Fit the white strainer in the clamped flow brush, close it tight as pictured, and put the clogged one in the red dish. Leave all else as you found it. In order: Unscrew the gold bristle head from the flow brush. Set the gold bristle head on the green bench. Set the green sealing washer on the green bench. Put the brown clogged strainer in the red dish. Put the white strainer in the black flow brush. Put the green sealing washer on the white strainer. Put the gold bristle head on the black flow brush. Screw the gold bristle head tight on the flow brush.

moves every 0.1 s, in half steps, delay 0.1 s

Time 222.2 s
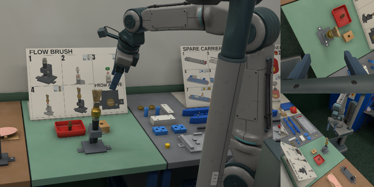C523 R485609531471592526500473596070e567544459

hold
hold
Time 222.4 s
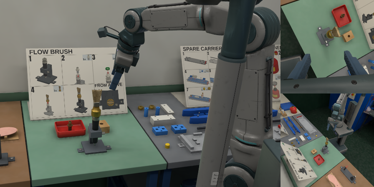C523 R485609531471592526500473596070e567544459

done
